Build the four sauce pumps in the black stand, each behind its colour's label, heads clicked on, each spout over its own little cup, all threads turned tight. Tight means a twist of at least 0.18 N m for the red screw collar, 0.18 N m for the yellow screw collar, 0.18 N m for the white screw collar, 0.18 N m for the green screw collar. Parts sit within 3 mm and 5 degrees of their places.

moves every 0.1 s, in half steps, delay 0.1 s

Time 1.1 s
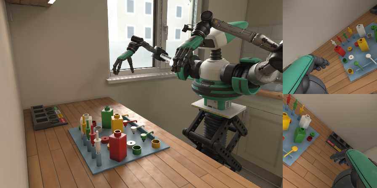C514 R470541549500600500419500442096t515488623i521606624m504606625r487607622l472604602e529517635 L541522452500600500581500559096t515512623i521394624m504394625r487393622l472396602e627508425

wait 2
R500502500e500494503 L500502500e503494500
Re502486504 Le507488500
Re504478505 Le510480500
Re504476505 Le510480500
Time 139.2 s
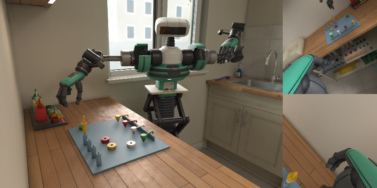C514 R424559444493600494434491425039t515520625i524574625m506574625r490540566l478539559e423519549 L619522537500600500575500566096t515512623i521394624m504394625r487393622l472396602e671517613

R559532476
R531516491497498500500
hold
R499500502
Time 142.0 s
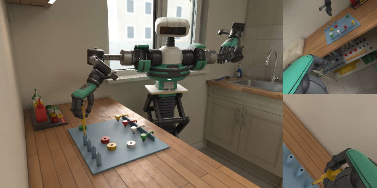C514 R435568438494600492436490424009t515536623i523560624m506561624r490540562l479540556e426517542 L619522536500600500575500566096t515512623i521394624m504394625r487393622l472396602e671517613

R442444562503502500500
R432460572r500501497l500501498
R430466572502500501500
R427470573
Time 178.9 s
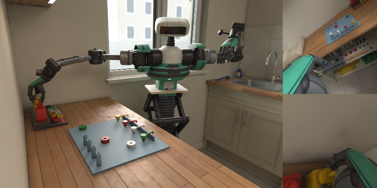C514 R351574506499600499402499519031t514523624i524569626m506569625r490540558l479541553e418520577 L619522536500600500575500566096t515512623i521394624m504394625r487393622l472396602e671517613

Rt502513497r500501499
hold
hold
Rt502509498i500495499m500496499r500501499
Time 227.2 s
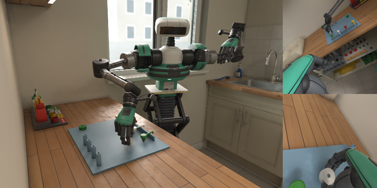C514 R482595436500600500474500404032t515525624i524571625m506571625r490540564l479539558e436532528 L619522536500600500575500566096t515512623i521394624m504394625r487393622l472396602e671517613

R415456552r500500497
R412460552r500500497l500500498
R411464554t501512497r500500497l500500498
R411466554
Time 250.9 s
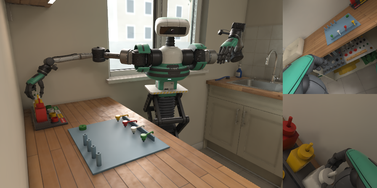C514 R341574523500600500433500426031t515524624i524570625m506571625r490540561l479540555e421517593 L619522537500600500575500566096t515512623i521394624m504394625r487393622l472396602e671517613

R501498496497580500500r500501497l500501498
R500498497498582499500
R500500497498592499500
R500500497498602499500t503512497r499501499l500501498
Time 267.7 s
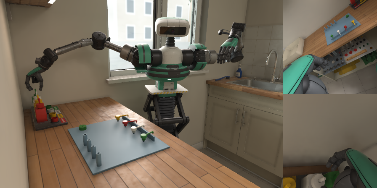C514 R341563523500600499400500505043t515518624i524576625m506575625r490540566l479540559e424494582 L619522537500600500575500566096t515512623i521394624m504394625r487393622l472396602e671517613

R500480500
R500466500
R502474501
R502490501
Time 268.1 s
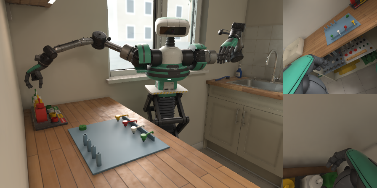C514 R341558523499600499400499505043t515518624i524576625m506575625r490540566l479540559e424493582 L619522537500600500575500566096t515512623i521394624m504394625r487393622l472396602e671517613

hold
R498500499
hold
R500500500e493520510
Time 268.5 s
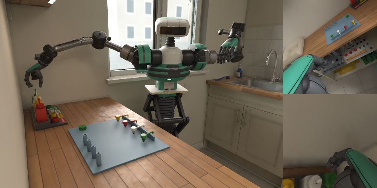C514 R341558523500600499400500505043t515518624i524576625m506575625r490540566l479540559e425492583 L619522537500600500575500566096t515512623i521394624m504394625r487393622l472396602e671517613

R502500501500502500500e489536519
Re486542519
R499502502e488542516
Re489544515
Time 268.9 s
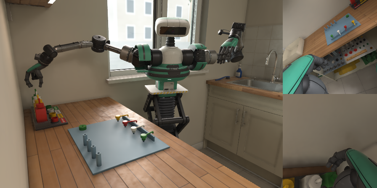C514 R341557523500600499400500506043t515518624i524576625m506575625r490540566l479540559e423498586 L619522537500600500575500566096t515512623i521394624m504394625r487393622l472396602e671517613

Re490544510
R500500500501500498500e492542507
Re492544501
Re495544504
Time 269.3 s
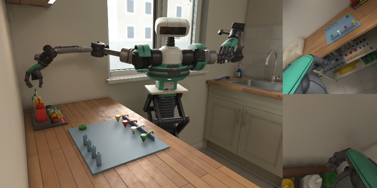C514 R341558523500600499400500506043t515518624i524576625m506575625r490540566l479540559e421508588 L619522537500600500575500566096t515512623i521394624m504394625r487393622l472396602e671517613

Re496542502
Re497544500
R502502501e497546498
Re500546497
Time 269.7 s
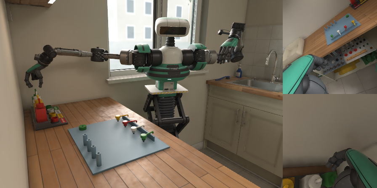C514 R341557523500600499400500506043t515518624i524576625m506575625r490540566l479540559e419517589 L619522537500600500575500566096t515512623i521394624m504394625r487393622l472396602e671517613

R500502500e500544493
Re500528493
hold
hold
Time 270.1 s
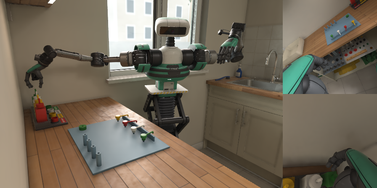C514 R341558523500600499400500506043t515518624i524576625m506575625r490540566l479540559e419526587 L619522537500600500575500566096t515512623i521394624m504394625r487393622l472396602e671517613

R522486487500498500500t500498500i500501500m501502500
R546476471500494500500t500497500i500503500m501503500
R567486460500488500500
R580504452500482500500
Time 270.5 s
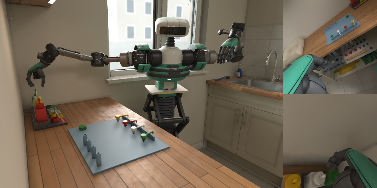C514 R347555519499600499400499503047t514516624i524578625m507578625r490540566l479540559e419526588 L619522537500600500575500566096t515512623i521394624m504394625r487393622l472396602e671517613

R587518449501478498500
R588524448500476497500
R585530448500476497500e500514503
R585532448501474498500
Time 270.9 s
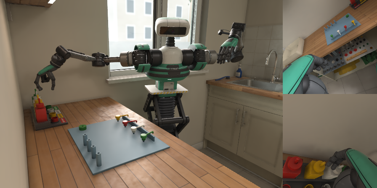C514 R366559508499600499401499486049t514515624i524579625m507578625r490540566l479540559e420526591 L619522537500600500575500566096t515512623i521394624m504394625r487393622l472396602e671517613

R585534448500474500500
R584538450500474500500
R582538449500474497500
R581540450500472497500
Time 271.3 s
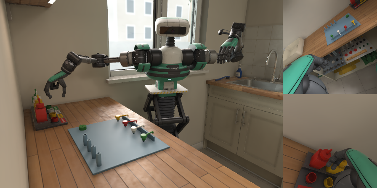C514 R384567497499600500405499468049t514515624i524579625m507578625r490540566l479540559e420528591 L619522537500600500575500566096t515512623i521394624m504394625r487393622l472396602e671517614

R580542452501474498500
R580544452500474500500
R580546452498474499500e494502471
R579548453498476499500e494502464
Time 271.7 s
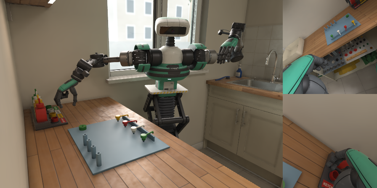C514 R402576487499600500414500449049t514515624i524579625m507578625r490540566l479540559e419527586 L619522537500600500575500566096t515512623i521394624m504394625r487393622l472396602e671517614

R573552454500478500500e495498459
R568554458500482500500e495494456
R552554469498488499500e496496462
R534546480498494499500e500498470 Le500498500
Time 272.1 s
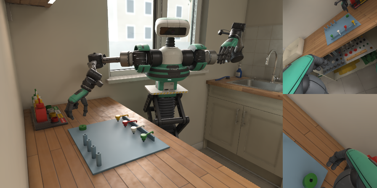C514 R417588478500600500422500437049t514515624i524579625m507578625r490540566l479540559e418526578 L619522536500600500575500566096t515512623i521394624m504394625r487393622l472396602e671517613

R516528492
R504508498
hold
hold
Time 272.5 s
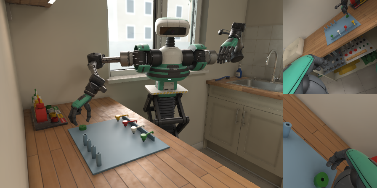C514 R421593476500600500423500436049t514515624i524579625m507578625r490540566l479540559e418526573 L619522537500600500575500566096t515512623i521394624m504394625r487393622l472396602e671517613

R502516501
R503532502
R502534501
R500528503
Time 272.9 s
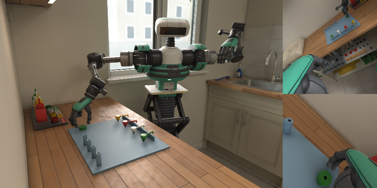C514 R421597476500600500423500436049t514515624i524579625m507578625r490540566l479540559e418526573 L619522537500600500575500566096t515512623i521394624m504394625r487393622l472396602e671517613

R500516503
R500504500500498500500
hold
hold
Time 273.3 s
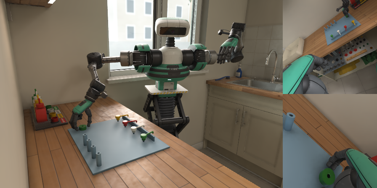C514 R421600476500600500424500435049t514515624i524579625m507578625r490540566l479540559e418526572 L619522537500600500575500566096t515512623i521394624m504394625r487393622l472396602e671517613

Rt501503500i500497500m500498500
Rt501509500i500492500m500492500
Rt500512500i500488500m500489500
R499494502500502500500t500504500i500495500m500495500
R494468505t500503500r500500499
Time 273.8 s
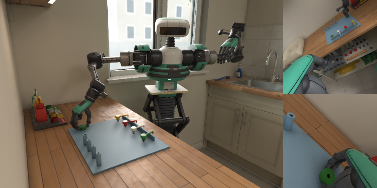C514 R421600476500600500424500436033t515523624i524570626m507570625r490540566l479540559e418526572 L619522537500600500575500566096t515512623i521394624m504394625r487393622l472396602e671517613

R485440511t501509498i499498499m500499499r500500497l500500498
R467428525t501513497i499496499m499496499e500506547
R447428538t501511498i499495499r500500497l501500497e504512560
R434434546t501511498i499492499m500493499r500500497e506512564
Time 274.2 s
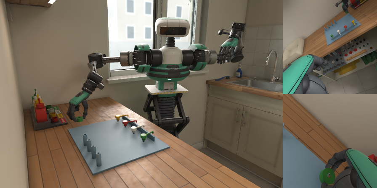C514 R416588480500600500423500436031t515525624i523571625m506571625r490540563l479540557e418526578 L619522536500600500575500566096t515512623i521394624m504394625r487393622l472396602e671517613

R428442551m500493498l501501498
R424448553r500500497l500500498
R424452553t501512497l500500498
R421456554r500500497l500500498
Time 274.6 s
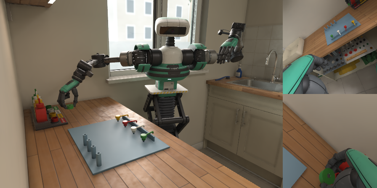C514 R400575491500600500423500436031t515524624i523570626m506570625r491540560l479540555e420528592 L619522537500600500575500566096t515512623i521394624m504394625r487393622l472396602e671517613

R419460557e513508539
R418464559r499501498l500501498e514512535
R419466557
R419468557
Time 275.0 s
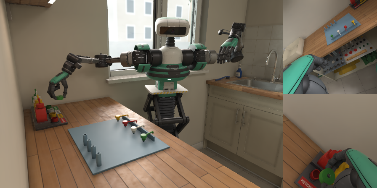C514 R382567503500600500423500436031t515524624i523570626m506570625r490541558l479541552e423529600 L619522537500600500575500566096t515512623i521394624m504394625r487393622l472396602e671517613

R418468559t500512497r500501499l500501499
R416472560
R416476560
R416478557r500502499
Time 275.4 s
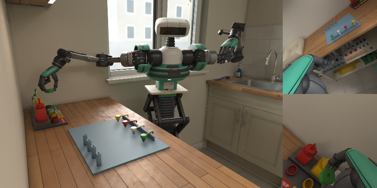C514 R364561516500600500423500436031t515524624i523570626m506570625r490542557l478542551e424528604 L619522537500600500575500566096t515512623i521394624m504394625r487393622l472396602e671517613

R416480557e497502490
R415482559500500503500e493502482
R416486560
R416492560
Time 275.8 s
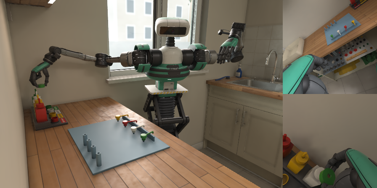C514 R345556528500600500424500436031t515524624i523570626m506570625r490543556l478542551e423528601 L619522536500600500575500566096t515512623i521394624m504394625r487393622l472396602e671517613

R419498557
R434510546
R454520533
R475516517
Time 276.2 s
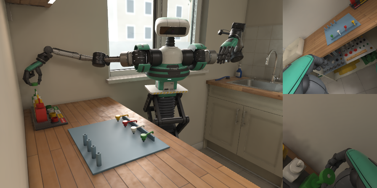C514 R330557540500600499424500436031t515524624i523570626m506570625r490543556l478542551e421526594 L619522537500600500575500566096t515512623i521394624m504394625r487393622l472396602e671517613

hold
hold
hold
R511506498499502502500
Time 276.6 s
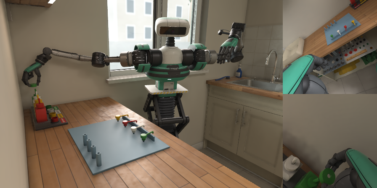C514 R328559541499600500423499436031t515524624i523570626m506570625r490543556l478542551e420526592 L619522537500600500575500566096t515512623i521394624m504394625r487393622l472396602e671517613

R518516496
R514526498
R506528499
R502524501
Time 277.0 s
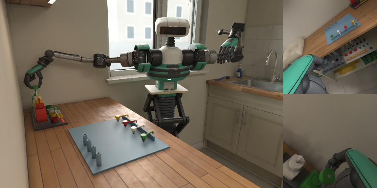C514 R330563540499600499423498436031t515524624i523570626m506570625r490543556l478542551e421528596 L619522537500600500575500566096t515512623i521394624m504394625r487393622l472396602e671517613

R500518500
R500512500
R500510500
R500506500
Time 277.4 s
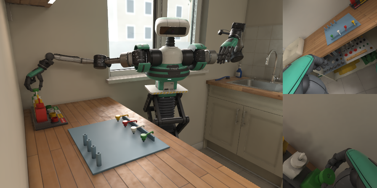C514 R330567540499600499423498436031t515524624i523570626m506570625r490543556l478542551e422530596 L619522537500600500575500566096t515512623i521394624m504394625r487393622l472396602e671517613

hold
hold
R501512498
R501526498
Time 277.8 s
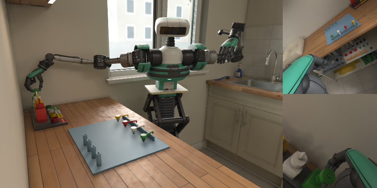C514 R330568540499600499423498436031t515524624i523570626m506570625r490543556l478542551e422530596 L619522537500600500575500566096t515512623i521394624m504394625r487393622l472396602e671517613

R500528500
R500522500500506500500
R500512500498538499500e505506511
R500502500498572499500e503494512
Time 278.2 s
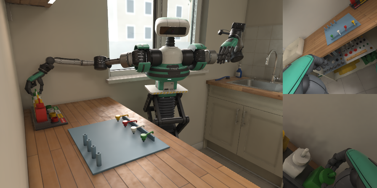C514 R330573540499600499420499441031t514524624i523570626m506570625r490543556l478542551e422532597 L619522537500600500575500566096t515512623i521394624m504394625r487393622l472396602e671517613

R500500500500592500500
R500500500500600500500t503512497
R500500497500606500500e482484447
R500500497500612500500
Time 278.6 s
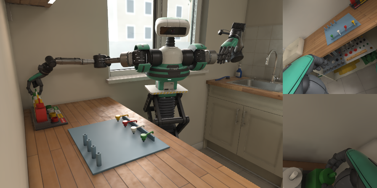C514 R330573540499600499400499505031t514524624i523570626m506570625r490543556l478542551e422529596 L619522537500600500575500566096t515512623i521394624m504394625r487393622l472396602e671517613

R500500497500598500500
R501498498502556501500
R503498500
R502498501501502498500
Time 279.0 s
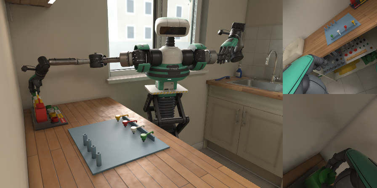C514 R330573540498600499418498557031t515524624i523570626m506570625r490543556l478542551e419527581 L619522536500600500575500566096t515512623i521394624m504394625r487393622l472396602e671517613

hold
hold
Rt501507499i500496499m500497499
R500500500t500501500i500499500m500499500
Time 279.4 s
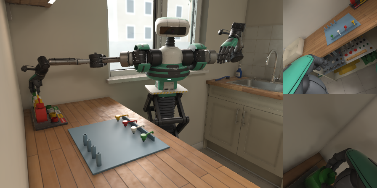C514 R330573540498600500418499557031t515524624i523570626m506570625r490543556l478542551e418527580 L619522537500600500575500566096t515512623i521394624m504394625r487393622l472396602e671517613

Rt500499500i500501500m500501500
R502498501500494500500t500499500i500502500m500502500
R500498500500456497500t500498500i500502500m500502500
R499498502500414497500t500498500i500503500m500503500
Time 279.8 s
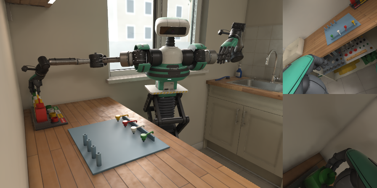C514 R330573540499600500415499552035t515522624i524572626m506572625r490543556l478542551e419527581 L619522536500600500575500566096t515512623i521394624m504394625r487393622l472396602e671517613

R500496503500392500500t500497500i500503500m500503500
R500496503500390500500i500504500r500499501l500500501
R500498500499396502500t500498500i500502500r500498504l501498503
R500500500499402502500m500501500r500499503l500499503
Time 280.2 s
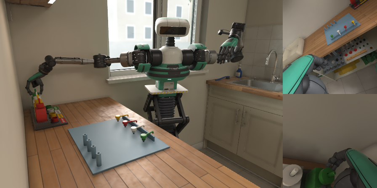C514 R330573540500600500402500478041t515520624i524576626m506575625r490543556l478542552e422529596 L619522537500600500575500566096t515512623i521394624m504394625r487393622l472396602e671517613

R500500500499408502500t500499500r500499506l500498505
R498500499498410499500
R498500499498420499500l500500503
R501500498499450502500t500499500r500500502l501500502
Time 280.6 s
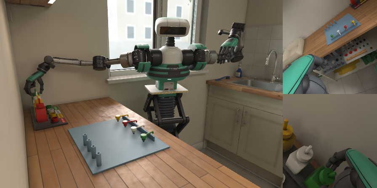C514 R330573540500600500438500422042t515519624i524576626m506576625r490541563l478539557e421532593 L619522537500600500575500566096t515512623i521394624m504394625r487393622l472396602e671517613

Rr500500502
hold
Rr500500502l500500501
Rr500499501
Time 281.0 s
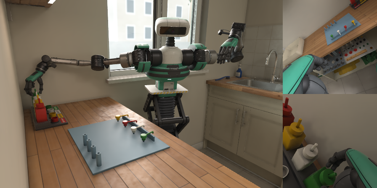C514 R330573540499600499450499414043t515518624i524576626m506576625r490541565l479539559e420531587 L619522537500600500575500566096t515512623i521394624m504394625r487393622l472396602e671517613

Ri500498499r500499501
Rt500506500i500494499m500494500
R500500500500498500500t500510500i500495500m500490500
Ri500496500m500495500
R500498500500502500500t500498500i500496500m501500500
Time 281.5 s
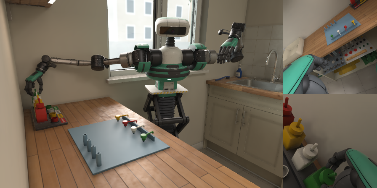C514 R330573540499600499450499413034t515522624i524572625m506571625r490540566l479539559e420531586 L619522536500600500575500566096t515512623i521394624m504394625r487393622l472396602e671517613

R499500502500514500500i500495500m500500499
R499500502500526500500t501503499i499500500m500497499
R500500500500548500500t501510499i499499500m500495499r500500498l500500499
R502500501500572500500r500500497l501500497
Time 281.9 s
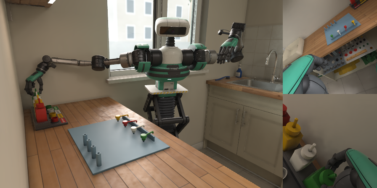C514 R330573540499600500442499419034t514521624i524568625m506571625r490540566l479539559e420532590 L619522536500600500575500566096t515512623i521394624m504394625r487393622l472396602e671517613

R502498501498586499500t501510499i500496499m500495499r500500497e512498538 Le500500500
R500498500497594500500t501510498i500494498m500493498r500500497l501501497
R500500497497598500500t501511497i499493498m499492497r500500497
R500500497498600499500t501512497r500500497l500500498
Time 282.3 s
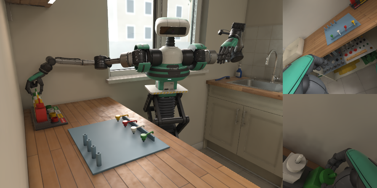C514 R330573540500600500406499466031t515524625i524569625m507571626r490540563l479540556e422531598 L619522537500600500575500566096t515512623i521394624m504394625r487393622l472396602e671517613

R500500497500600500500i499495499r500500497l500500498
R498500499500602500500m500493498l500500498
R500498500500586500500r500501497l500501498
R501498498501548498500
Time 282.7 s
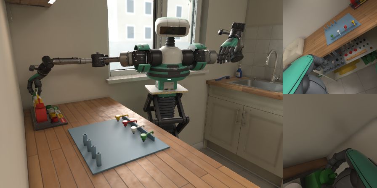C514 R330573540499600498408500539031t514524624i524569625m506570625r491540559l479540553e419526587 L619522537500600500575500566096t515512623i521394624m504394625r487393622l472396602e671517613

R503500500501516498500
Rr499501499l500501499
hold
R500498500
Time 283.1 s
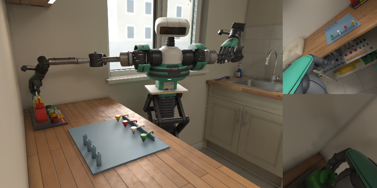C514 R330573540499600499418500557031t514524624i524569625m506570625r490541557l479541552e418525580 L619522536500600500575500566096t515512623i521394624m504394625r487393622l472396602e671517613

Rr500502499l500500499
Rt501508499i500497500m500496499r500501500
R500498500500498500500t500501500i500499500m500499500r500499500l500500501
Rt500499500i500501500m500501500l500500501
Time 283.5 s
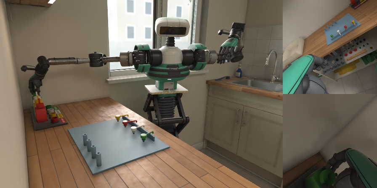C514 R330573540499600499418500557031t514524624i524569625m506570625r490543556l478542551e418525580 L619522536500600500575500566096t515512623i521394624m504394625r487393622l472396602e671517613

R500500500500502500500t500499500i500502500m500502500r500499500
R500500500500486500500t500498500i500502500m500502500
R500498500500442500500t500498500i500503500m500502500e506516559
R500498503500406500500t500496500i500503500m500503500
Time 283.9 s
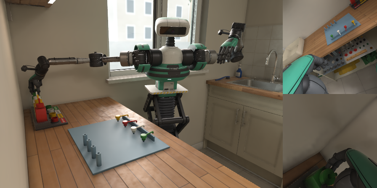C514 R330573540499600499416500554035t514522624i524571625m506572625r490541557l478542552e418525581 L619522536500600500575500566096t515512623i521394624m504394625r487393622l472396602e671517613

R500498503500390500500r500500501
R502498501500390500500i500502500r500500502l501500501
R500500500499398502500r500500503l501498502
R498500499499406502500r500500504l500499503
